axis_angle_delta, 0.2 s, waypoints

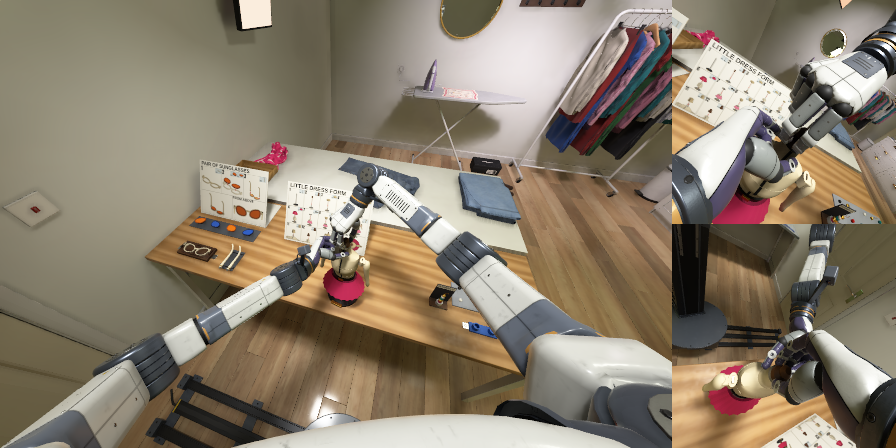R 583 -107 334, 0 -1 -100, -48 88 -1, 19, tips 15 28 124, 24 62 125, 5 63 125, -10 43 56, -22 42 51. L 583 -100 302, 8 -94 -34, -100 -9 0, 18, tips 16 -24 124, 15 -70 125, 6 -44 63, -10 -41 57, -22 -42 51. Base. Head -8 46. Camera 129 -11 894, 69 -10 -72, -14 -99 0

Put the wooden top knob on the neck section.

right position: 0.1 0.0 -0.1; rotation: 0.00 0.00 -1.00 27.0; gripper: 0.4; thumb: 0.3 3.2 -1.3; index: -0.3 -1.7 -0.7; middle: 0.1 -1.5 -0.6; ring: 0.0 -0.1 0.0; little: 0.0 0.0 0.0
left position: 0.0 0.0 0.0; rotation: 0.75 0.66 -0.05 0.2; gripper: 0.3; thumb: 0.3 -3.3 -1.1; index: 0.5 3.2 -1.2; middle: 0.0 0.0 0.0; ring: 0.0 -0.2 -0.1; little: 0.1 0.1 0.0
base: 0.0 0.0 0.0
